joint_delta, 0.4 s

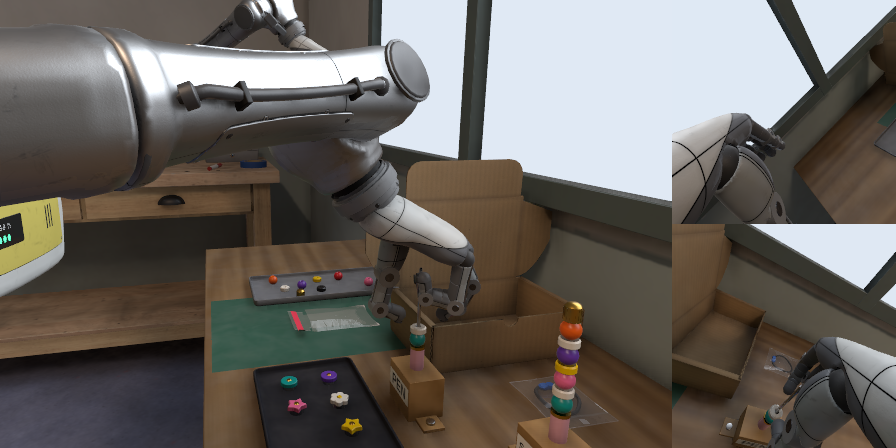R joints 76 67 -64 101 -111 66 -122, 660 -197 105, 0 12 -99, 100 0 0, 19, tips 16 26 122, 18 74 123, 7 47 78, -11 44 68. L joints 61 100 -27 115 94 -83 38, 548 460 338, 0 0 -100, -100 0 0, 104, tips 9 10 133, 25 -112 135, 6 -113 135, -11 -113 131. Torso joints 578. Camera 559 -678 323, 2 97 -23, 100 -2 0

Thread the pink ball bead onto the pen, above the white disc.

R547510522483553546470500t500500500i500501500m499501502r500499502
